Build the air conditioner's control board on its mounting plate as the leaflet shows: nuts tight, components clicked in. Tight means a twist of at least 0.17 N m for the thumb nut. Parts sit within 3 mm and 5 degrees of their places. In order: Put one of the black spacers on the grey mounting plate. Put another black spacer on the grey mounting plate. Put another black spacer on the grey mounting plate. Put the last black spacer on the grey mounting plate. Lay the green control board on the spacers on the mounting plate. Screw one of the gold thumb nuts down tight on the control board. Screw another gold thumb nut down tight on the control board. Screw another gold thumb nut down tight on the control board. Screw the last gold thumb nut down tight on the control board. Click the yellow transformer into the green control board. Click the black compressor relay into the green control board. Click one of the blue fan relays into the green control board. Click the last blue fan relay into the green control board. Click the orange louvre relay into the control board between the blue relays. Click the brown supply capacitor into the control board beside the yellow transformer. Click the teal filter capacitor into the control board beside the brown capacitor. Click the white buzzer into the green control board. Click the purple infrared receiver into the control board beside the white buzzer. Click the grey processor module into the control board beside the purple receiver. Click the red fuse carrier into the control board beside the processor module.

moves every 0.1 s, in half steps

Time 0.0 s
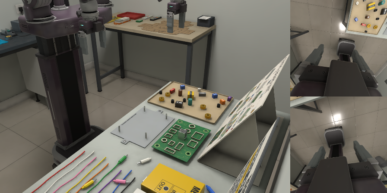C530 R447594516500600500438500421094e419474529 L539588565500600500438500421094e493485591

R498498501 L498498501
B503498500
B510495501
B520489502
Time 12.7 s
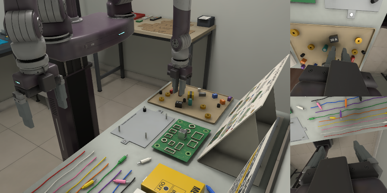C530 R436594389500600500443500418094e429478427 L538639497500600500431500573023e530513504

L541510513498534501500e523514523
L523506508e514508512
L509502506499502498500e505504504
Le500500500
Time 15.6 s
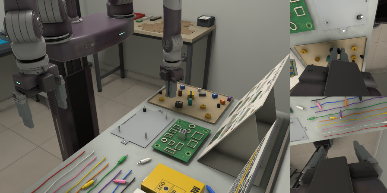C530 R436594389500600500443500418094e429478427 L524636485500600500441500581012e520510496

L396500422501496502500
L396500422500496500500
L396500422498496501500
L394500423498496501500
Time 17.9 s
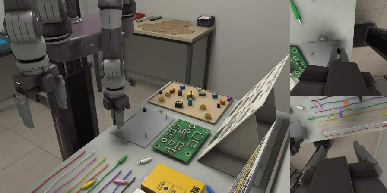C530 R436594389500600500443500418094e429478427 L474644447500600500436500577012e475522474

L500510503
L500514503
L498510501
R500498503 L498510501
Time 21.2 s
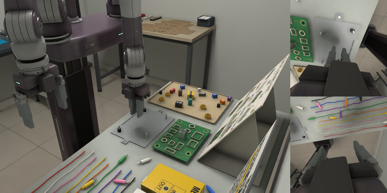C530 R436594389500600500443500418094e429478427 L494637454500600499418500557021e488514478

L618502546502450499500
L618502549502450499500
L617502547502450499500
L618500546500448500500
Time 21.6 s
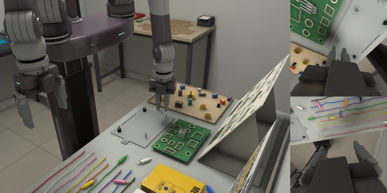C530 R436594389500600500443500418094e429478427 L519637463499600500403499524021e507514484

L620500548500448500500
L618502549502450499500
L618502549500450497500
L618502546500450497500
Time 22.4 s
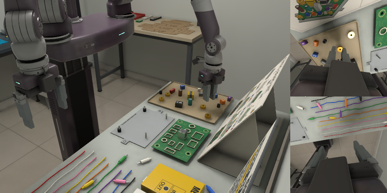C530 R436594389500600500443500418094e429478427 L566638480499600500410499456021e536522504

L579512532500468497500
L553512523500482497500
L533510516
L516506508500498500500
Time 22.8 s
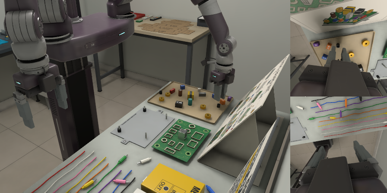C530 R436594389500600500443500418094e429478427 L578641485500600500417500444021e542528509

hold
hold
hold
hold
L498510504
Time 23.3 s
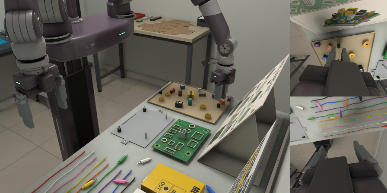C530 R436594389500600500443500418094e429478427 L579641485500600500418500443021e542529509

L496522505
L498532504
L498536501
L498530501
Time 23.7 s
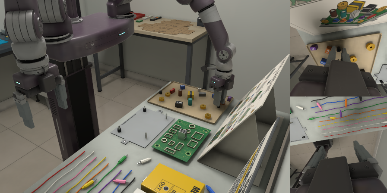C530 R436594389500600500443500418094e429478427 L578649486500600500418500443021e542535509

L498518501
L500508503
hold
hold
hold
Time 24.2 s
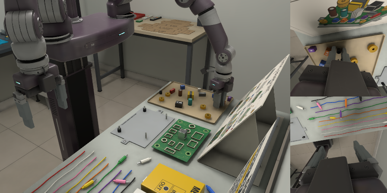C530 R436594389500600500443500418094e429478427 L578650486500600500418500443021e543538509

L498498501500500500479
hold
hold
hold
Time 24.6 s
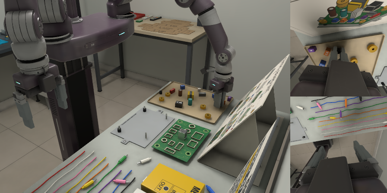C530 R436594389500600500443500418094e429478427 L578650486500600500418500443013e543538509

L500486503
L500464503
L485444496
L459434487500504500500
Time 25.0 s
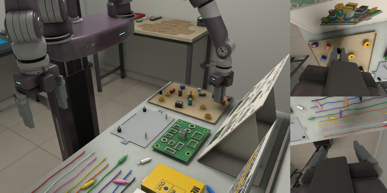C530 R436594389500600500443500418094e429478427 L576642485500600500418500443013e542531509

L433444479500506500500
L409470469501508502500
L395494466501510502500
L391502464500512503500
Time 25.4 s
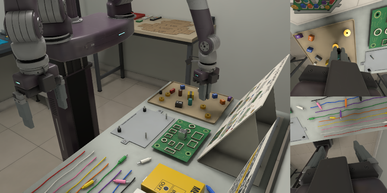C530 R436594389500600500443500418094e429478427 L557637478501600500414501449013e533519502

L391502464500512503500
L391502464498512501500
L391502464498510501500
L391502464500510500500
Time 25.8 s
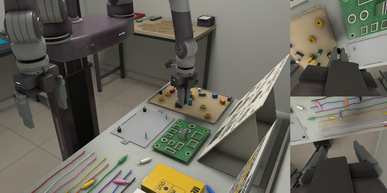C530 R436594389500600500443500418094e429478427 L538637471501600500411501455013e521515493

L404506468501508502500
L423514474500506503500
L448520485
L475522496498500501500
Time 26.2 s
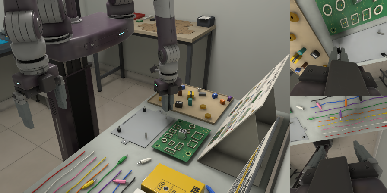C530 R436594389500600500443500418094e429478427 L521640466500600500409500459013e511516486

L491518501
hold
hold
hold
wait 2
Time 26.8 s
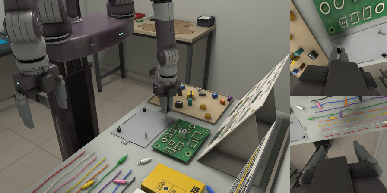C530 R436594389500600500443500418094e429478427 L520642466500600500409500459013e510518485

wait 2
L500502503
L500506503
L500508503
L500510503
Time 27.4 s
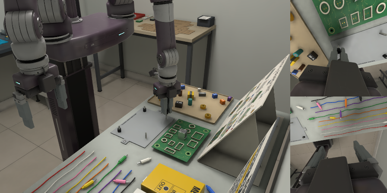C530 R436594389500600500443500418094e429478427 L520643466500600500409500459013e510520485

L500510503
L501510502
L501510502
L498510501
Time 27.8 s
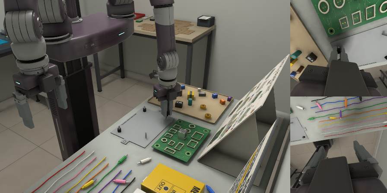C530 R436594389500600500443500418094e429478427 L520646466500600500409500459013e511522485

L498510501
L500510503
L501510502
L500510503
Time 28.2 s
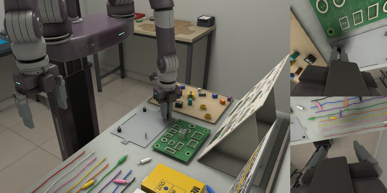C530 R436594389500600500443500418094e429478427 L520649466500600500409500459013e511524484

L500510503
L500510503
L501508502
L498506501
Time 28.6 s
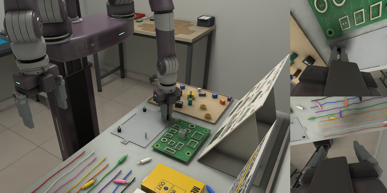C530 R436594389500600500443500418094e429478427 L520650466500600500409500459013e511526484

hold
hold
hold
L501498502
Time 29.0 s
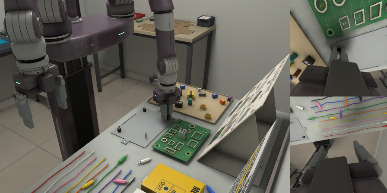C530 R436594389500600500443500418094e429478427 L520650466500600500409500458013e511526484

hold
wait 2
L500498503
hold
hold
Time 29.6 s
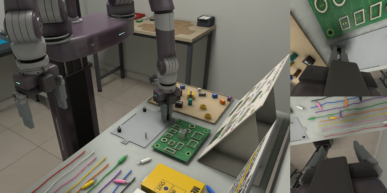C530 R436594389500600500443500418094e429478427 L520650466500600500409500459013e511526484

hold
L500498503500500500512
hold
hold
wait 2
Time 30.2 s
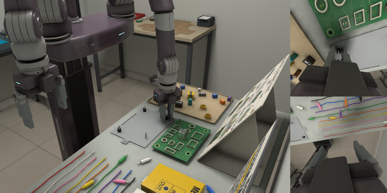C530 R436594389500600500443500418094e429478427 L520650466500600500409500459025e511526484

L500486503
L498468501
L498448518
L498434546500496500500
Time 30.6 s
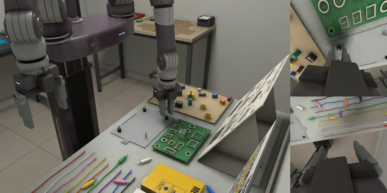C530 R436594389500600500443500418094e429478427 L520646466500600500409500459025e511520485

L497446576500492500500
L496474601500490500500
L495498614501490502500
L496504616501488502500
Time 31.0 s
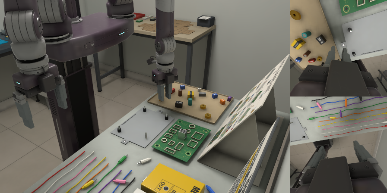C530 R436594390500600500443500418094e429478427 L520637485501600499412500453025e515511493

L494506617501488502500
L494506617502488499500
L495508604502490499500
L497512586502492499500
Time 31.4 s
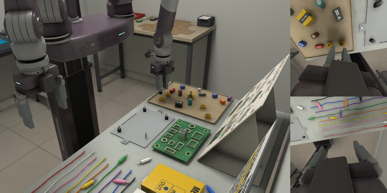C530 R436594389500600500443500418094e429478427 L519639509500600499416499446025e524512504

L497514561502494499500
L497512541
L497508524
hold
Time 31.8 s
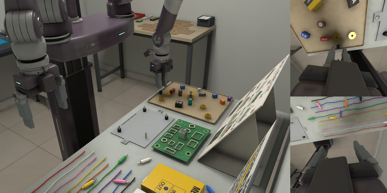C530 R436594389500600500443500418094e429478427 L518641517500600500418500443025e529515510

hold
hold
hold
L498516504
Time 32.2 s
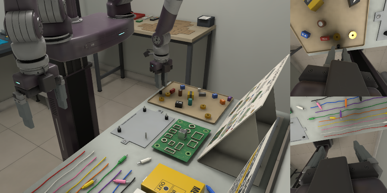C530 R436594389500600500443500418094e429478427 L518641518500600500418500443025e529516510

L496534505
L496536505
L498528504
L500514503
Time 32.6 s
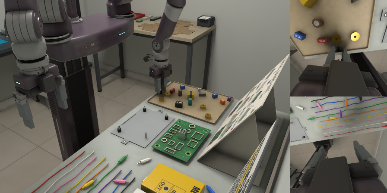C530 R436594389500600500443500418094e429478427 L518648519500600500418500443025e531523509

hold
hold
L500498503500500500476
hold
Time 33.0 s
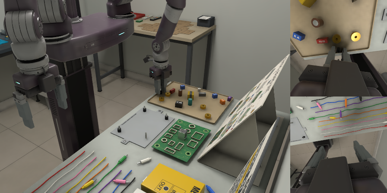C530 R436594389500600500443500418094e429478427 L518649519500600500418500443013e531524509

hold
L498500501
L498496501
L498472501
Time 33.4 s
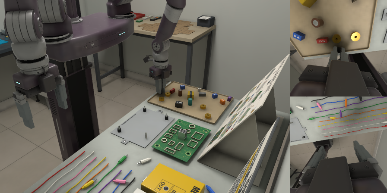C530 R436594389500600500443500418094e429478427 L518648519500600500418500443012e531524509

L499448496
L491438467500502500500
L483440431500504500500
L475462400500506503500
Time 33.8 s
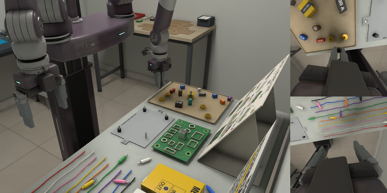C530 R436594390500600500443500418094e429478427 L516636509501600500417501445012e523511504

L473486382500508503500
L472498378498508501500
L472500378498508501500
L472500378498508501500
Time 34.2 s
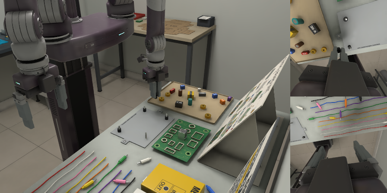C530 R436594389500600500443500418094e429478427 L510636482500600501413500450012e508509491

L474500376497508500500
L473498375497508500500
L471498376498510501500
L471500376498510501500
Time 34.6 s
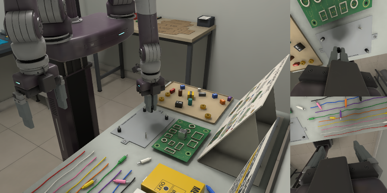C530 R436594389500600500443500418094e429478427 L504636456500600501410501456012e498513482

L472502380498508501500
L476508400
L481516425497502500500
L490520458
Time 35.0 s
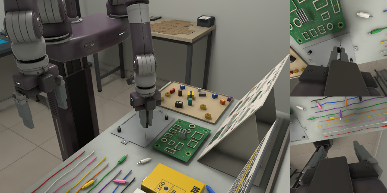C530 R436594389500600500443500418094e429478427 L500639437500600501409501458012e492523476

L497522485
L499514498
hold
hold
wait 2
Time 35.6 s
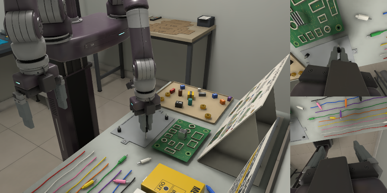C530 R436594389500600500443500418094e429478427 L499641436500600500409500458012e491526475

hold
hold
L500502503
L500506503
L500508503
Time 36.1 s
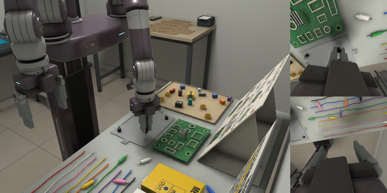C530 R436594389500600500443500418094e429478427 L499642436500600500409500458012e491527475

L500510503
L498510504
L499512506
L499518506
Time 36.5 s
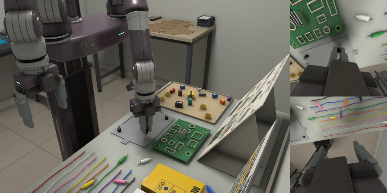C530 R436594390500600500443500418094e429478427 L500643435501600499409500458012e491528475

L499522506
L500498503500500500500
L497496507501500502500
hold
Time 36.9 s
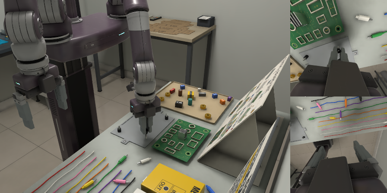C530 R436594389500600500443500418094e429478427 L499643435500600500409500459012e491528475

hold
hold
hold
L501496504489500495500
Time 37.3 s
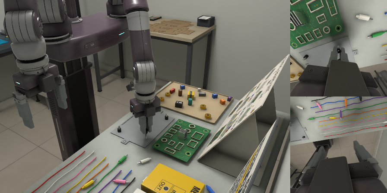C530 R436594389500600500443500418094e429478427 L500643435500600499409500459012e492528475

L501496504477500489500
L502492503471500486500
L501490502469500488500
L498492501474500491500
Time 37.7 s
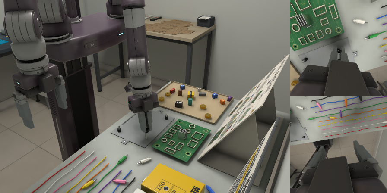C530 R436594389500600500443500418094e429478427 L500642436509597478409499459012e489523478

L496494501482500496500
hold
hold
L501500504
